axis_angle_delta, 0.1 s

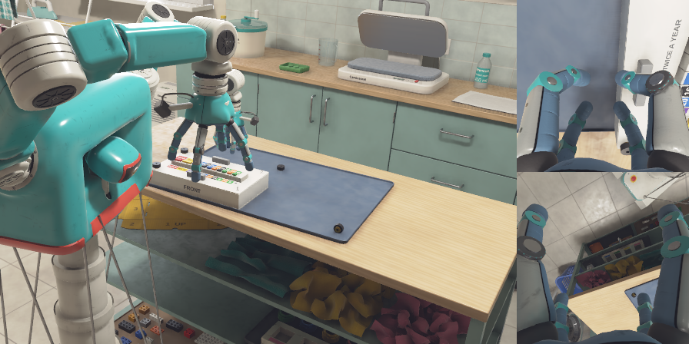R 390 -150 367, 0 0 -100, 0 100 0, 126, tips 0 -73 123, 72 0 123, 0 72 123, -72 0 123. L 208 574 99, 0 -1 -100, 50 -87 1, 38, tips 0 26 123, 26 0 123, 0 -26 123, -26 0 123. Base. Camera 694 -1026 756, -22 89 -40, 97 25 4

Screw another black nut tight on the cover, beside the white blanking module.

right position: 0.1 0.0 0.0
left position: 3.2 1.8 -0.1; rotation: 0.00 0.00 1.00 18.2; gripper: 4.0; thumb: 0.0 0.1 0.0; index: 0.1 0.0 -0.1; middle: 0.0 -0.1 -0.1; ring: -0.1 0.0 0.0
base: 0.0 0.0 0.0
